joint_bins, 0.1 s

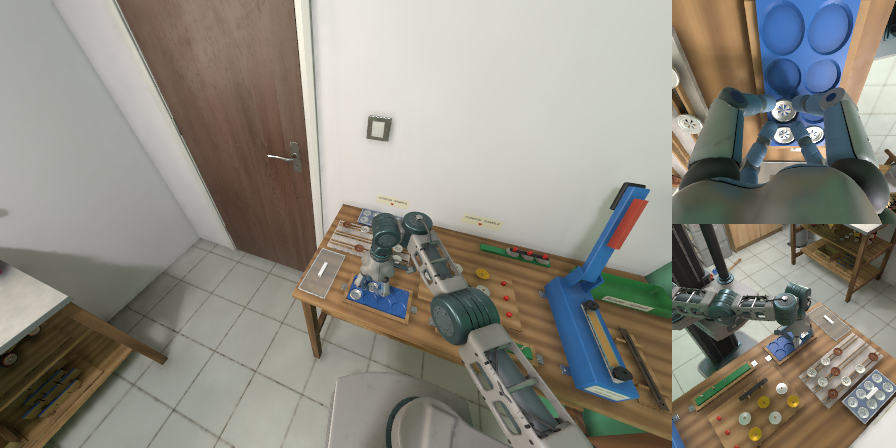R joints 105 -129 80 10 -73 90 -25, 442 108 38, 0 0 -100, -53 85 0, 36, tips 0 -28 157, 27 0 157, 0 27 157, -27 0 157. Torso joints 542. Base. Camera 21 175 718, 71 11 -70, 15 -99 0

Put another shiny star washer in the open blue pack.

117 137 122 134 133 128 124 67 128 129 129 128 128 128 128 128 128 128 128 128 128 128 128 128
